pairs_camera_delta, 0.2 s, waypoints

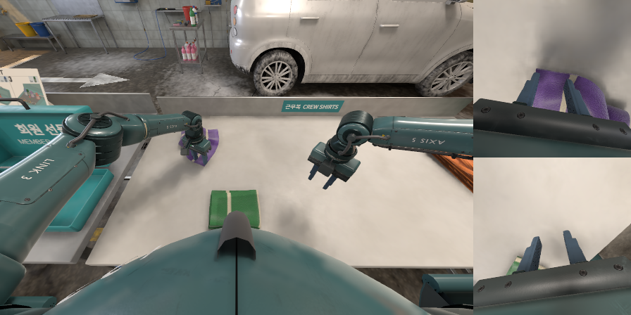R 261 73 521, 0 66 75, 71 53 -46, 39. L -162 9 738, 0 67 75, -88 -36 32, 43. Base. Head 0 48. Camera 1392, 0 -67 -74

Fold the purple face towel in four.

L: position x=+0 y=+3 z=+3 rotation rx=+0.0 ry=+0.0 rz=+0.1 grip=-3 | base forward=+0 left=+0 turn_left=+0.0 | head pan=-0.1 tilt=+0.0
